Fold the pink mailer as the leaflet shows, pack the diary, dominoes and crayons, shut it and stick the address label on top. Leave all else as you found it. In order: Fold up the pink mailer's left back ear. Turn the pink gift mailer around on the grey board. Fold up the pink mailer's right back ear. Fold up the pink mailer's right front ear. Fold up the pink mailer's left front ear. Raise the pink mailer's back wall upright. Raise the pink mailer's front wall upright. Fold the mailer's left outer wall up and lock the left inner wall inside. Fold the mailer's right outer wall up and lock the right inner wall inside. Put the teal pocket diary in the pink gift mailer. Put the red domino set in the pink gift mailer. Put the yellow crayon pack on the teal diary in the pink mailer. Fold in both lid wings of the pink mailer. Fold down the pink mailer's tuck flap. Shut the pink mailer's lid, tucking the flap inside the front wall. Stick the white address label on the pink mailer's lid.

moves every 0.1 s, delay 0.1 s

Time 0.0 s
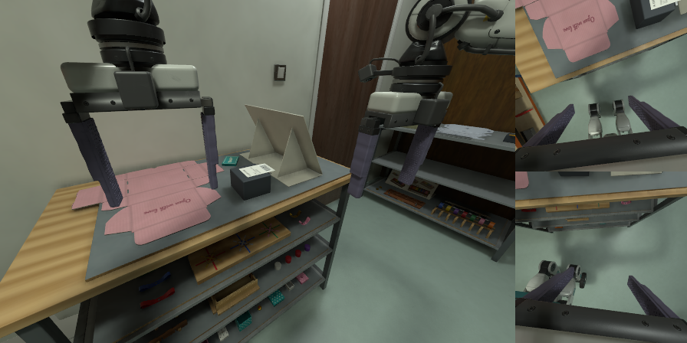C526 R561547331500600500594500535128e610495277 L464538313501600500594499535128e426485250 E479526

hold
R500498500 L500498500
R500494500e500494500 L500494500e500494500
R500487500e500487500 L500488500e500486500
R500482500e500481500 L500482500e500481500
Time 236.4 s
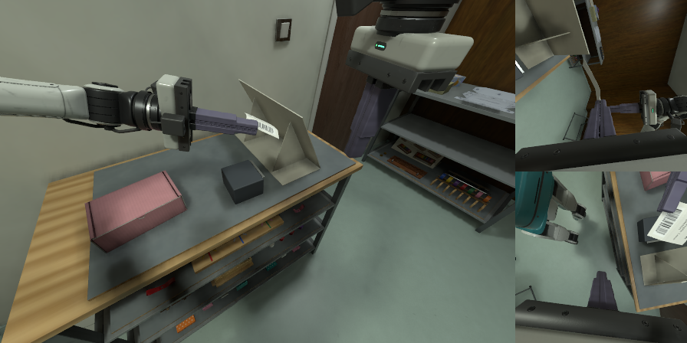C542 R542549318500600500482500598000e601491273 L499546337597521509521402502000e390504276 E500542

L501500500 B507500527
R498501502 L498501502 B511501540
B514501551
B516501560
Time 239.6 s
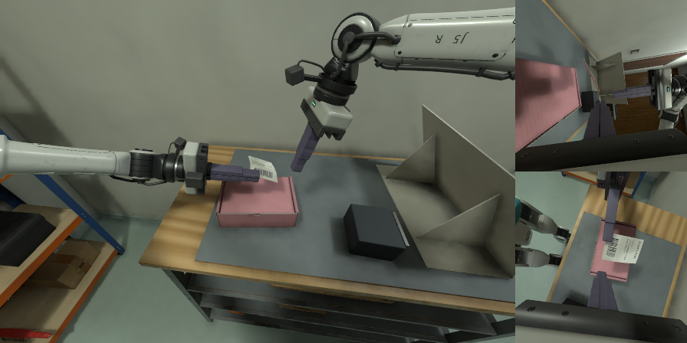C542 R521577340476597498494500600000e593506289 L500582338597521509521402502000e392526285 E500542

R479526522500504508500 L500519500
R484520517500503506500 L500510500
R490514512501502504500
R495507506 L500500500
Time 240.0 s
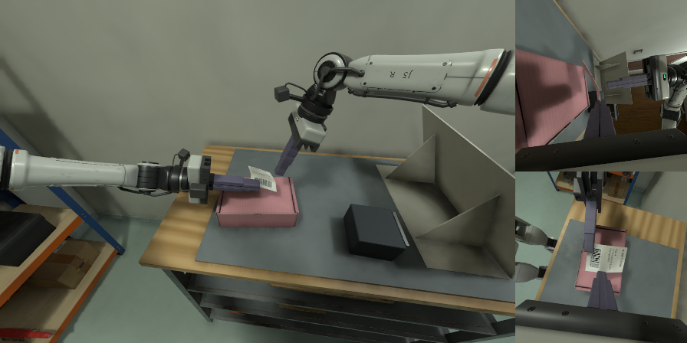C542 R513588348467594499498501600000e587515295 L500589338597520510520402502000e393532287 E500542

hold
hold
hold
hold
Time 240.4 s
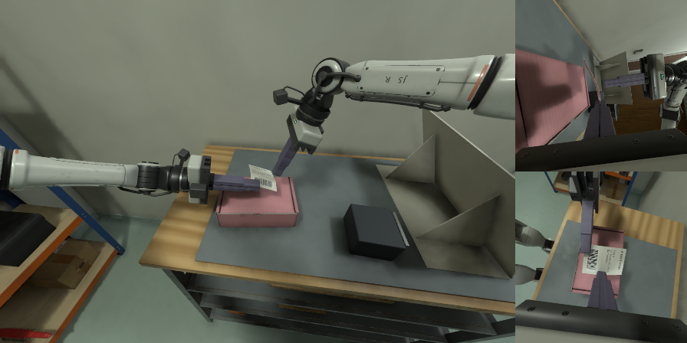C542 R512589349466594500499500600000e587516295 L500589338597521510521402502000e393532287 E500542

R490501509500500497500 L498510500
R480504518500500494500 L497520499499501500500
R475506521500500493500 L497524498
R478508520500501493500 L499522497500500500500
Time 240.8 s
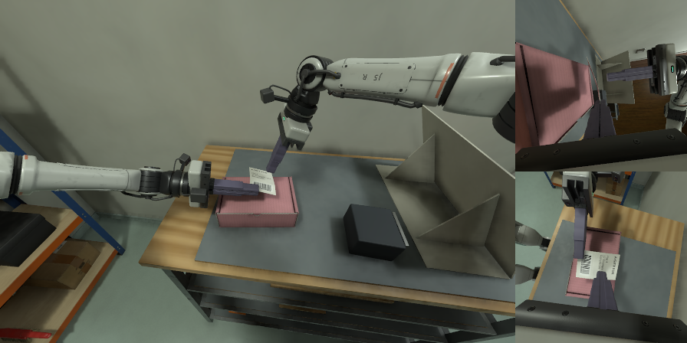C542 R507590354471596500499500600000e579517298 L499595338597521509521402502000e393534287 E500542

R485514514500501495500 L501519495
R490522509 L500516495
R496529505501500499500 L500513496
R499531502 L500509498
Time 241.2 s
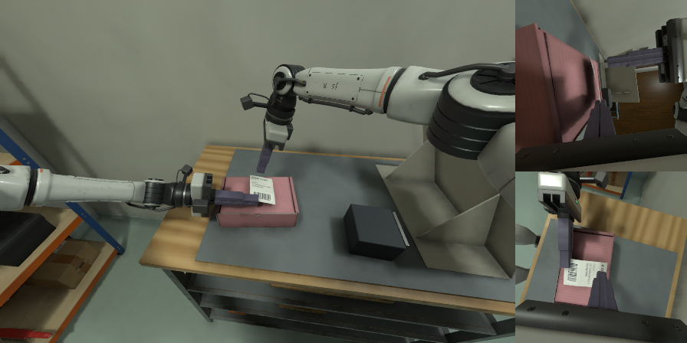C542 R501597360477597499500501600000e563522302 L499603336597521509521402502000e394540288 E500542

R500525500 L500505499
R500517500 L500502499500500500516
R500509500 L500499500
R500505500 L500497500
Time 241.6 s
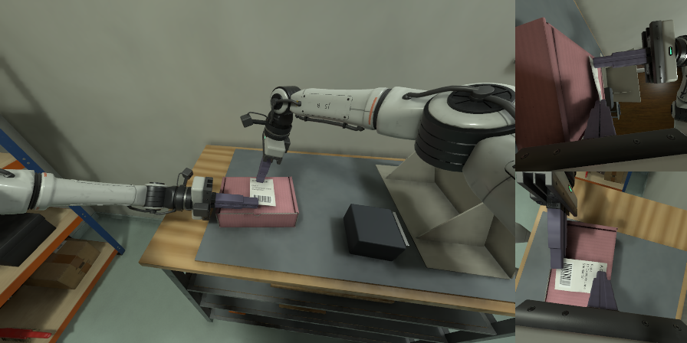C542 R501607360478597500500500600000e562527303 L499605335597521509521402502000e394542288 E500542

L501496499
L500495498
L496496496
L494498491
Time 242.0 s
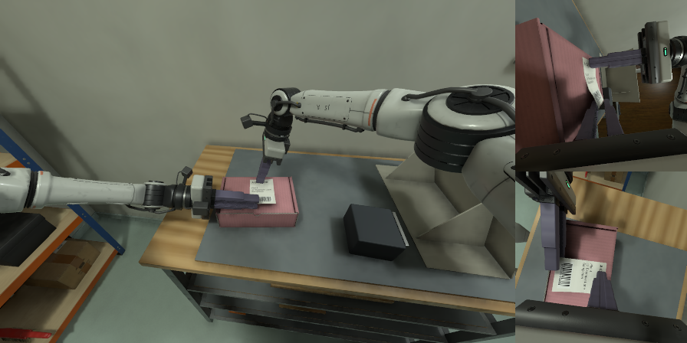C542 R501607360477597500500500600000e562528303 L499603335597521509521402502016e394541288 E500542

L496500478500499500500
L498501468500497501500
L494509476499490503500
R500502499 L490516492499484506500
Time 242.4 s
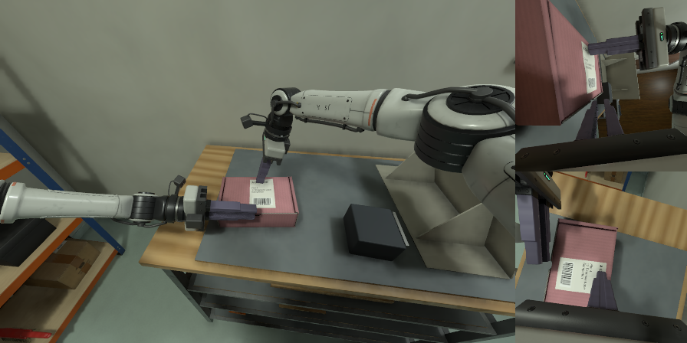C542 R501607360477597500500500600000e563528303 L497603325597522513522402503016e387540283 E500542

R500503494 L492516502499486505500
R500503487 L497511505499491502500
R500503480 L500506504
R500504476
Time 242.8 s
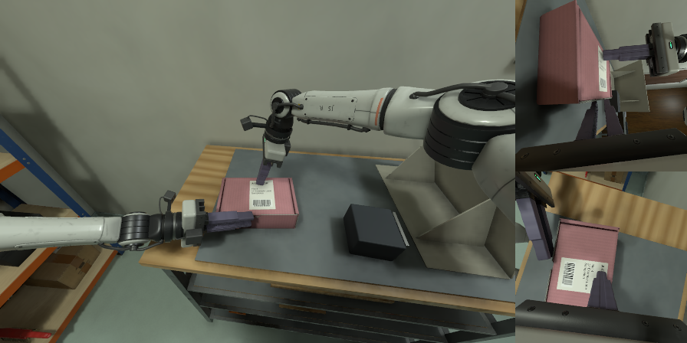C542 R501607357477597501500499600000e565526302 L495609325591528530526404509016e380548274 E500542

R500504473e515488496 L499500503
R500504472e513488496
R500504472
R500504473
